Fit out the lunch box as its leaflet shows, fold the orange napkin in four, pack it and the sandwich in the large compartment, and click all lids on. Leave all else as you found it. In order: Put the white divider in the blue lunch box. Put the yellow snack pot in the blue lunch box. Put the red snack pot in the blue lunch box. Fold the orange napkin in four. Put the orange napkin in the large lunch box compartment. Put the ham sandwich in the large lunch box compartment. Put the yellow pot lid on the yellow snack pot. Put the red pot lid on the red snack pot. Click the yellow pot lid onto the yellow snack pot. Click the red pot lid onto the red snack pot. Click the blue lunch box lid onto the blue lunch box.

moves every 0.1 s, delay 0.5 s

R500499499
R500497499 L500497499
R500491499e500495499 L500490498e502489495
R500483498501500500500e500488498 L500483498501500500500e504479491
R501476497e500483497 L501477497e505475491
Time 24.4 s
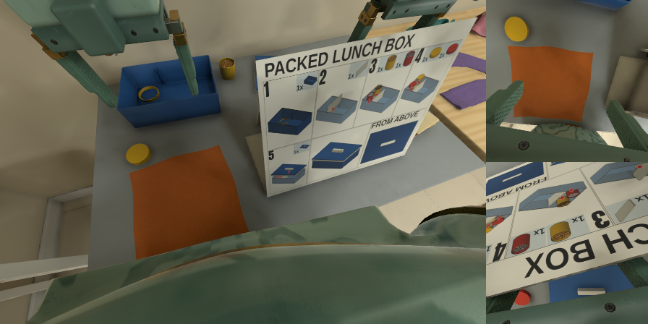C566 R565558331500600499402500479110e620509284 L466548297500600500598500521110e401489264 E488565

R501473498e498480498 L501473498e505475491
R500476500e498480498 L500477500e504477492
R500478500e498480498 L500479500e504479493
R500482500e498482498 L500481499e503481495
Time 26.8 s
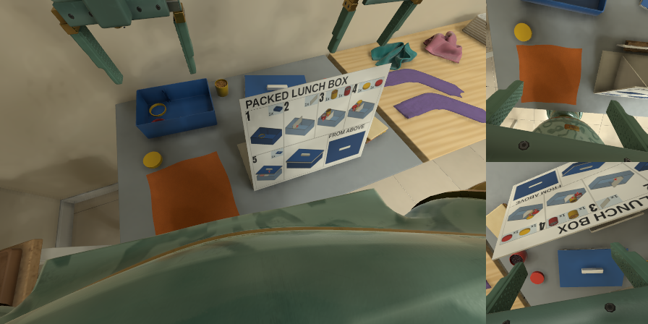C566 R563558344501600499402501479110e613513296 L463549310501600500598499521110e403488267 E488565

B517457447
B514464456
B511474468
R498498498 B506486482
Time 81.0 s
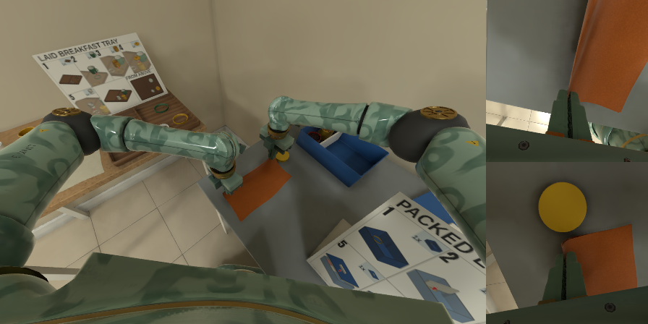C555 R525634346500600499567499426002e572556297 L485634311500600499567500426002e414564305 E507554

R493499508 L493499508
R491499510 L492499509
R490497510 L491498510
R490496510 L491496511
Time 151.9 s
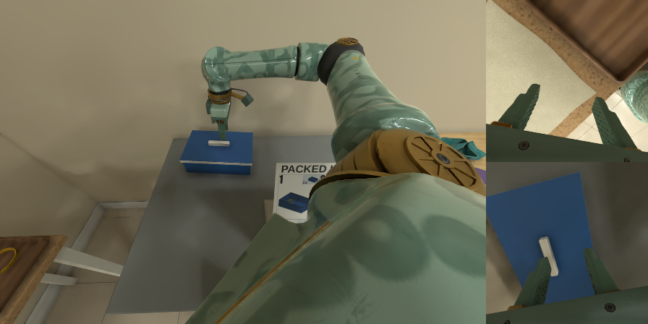C549 R482597363500600500495500400044e554535350 L328618173500600500588500548070e394553144 E451549

hold
hold
hold
hold
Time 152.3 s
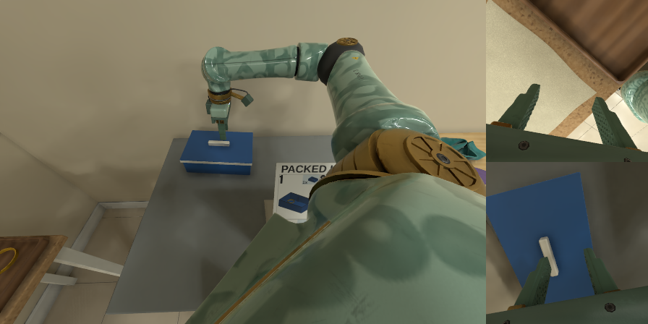C549 R482597363500600500495500400044e554535350 L328618173500600500588500548070e394553144 E451549

hold
hold
hold
hold
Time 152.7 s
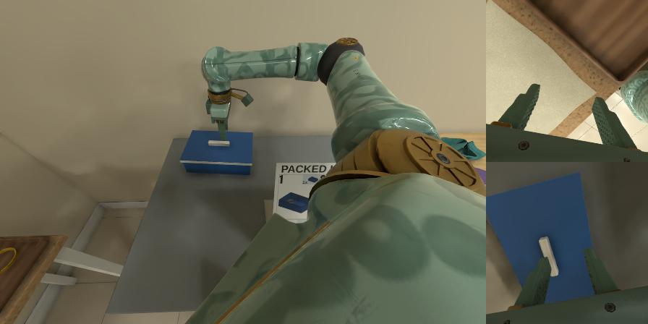C549 R482597363500600500495500400044e554535350 L328618173500600500588500548070e394553144 E451549

done
